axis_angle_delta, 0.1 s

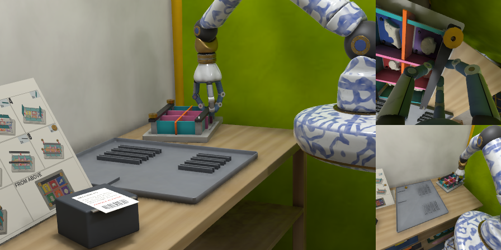R 572 -159 864, -1 0 -100, -100 -3 1, 31, tips 0 -17 151, 20 12 147, -24 19 148. Base. Camera -255 1605 1286, 44 -86 -24, -89 -45 -4

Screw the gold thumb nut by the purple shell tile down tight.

position: 0.0 0.9 0.0; rotation: 0.84 0.18 -0.51 0.6; gripper: 1.8; thumb: 0.0 0.7 -0.3; index: 0.7 -0.3 0.2; middle: 0.4 -1.3 -0.3
base: 0.0 0.0 0.0
